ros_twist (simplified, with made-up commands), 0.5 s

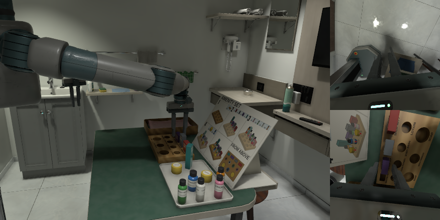R 720 -214 67, 0 0 -100, -93 37 0, 46. L 380 376 132, 0 0 -100, 100 4 0, 22. Base. Camera -17 -1094 525, 57 77 -28, 81 -59 2

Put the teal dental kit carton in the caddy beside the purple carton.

right_twist: {linear: {x: -0.080, y: -0.066, z: 0.094}, angular: {x: 0.00, y: -0.01, z: 0.39}}
right_gripper: {position: 0.046}
left_twist: {linear: {x: 0.000, y: 0.000, z: 0.000}, angular: {x: 0.00, y: 0.00, z: 0.00}}
left_gripper: {position: 0.022}
cmd_vel: {linear: {x: 0.000, y: 0.000}, angular: {z: 0.000}}
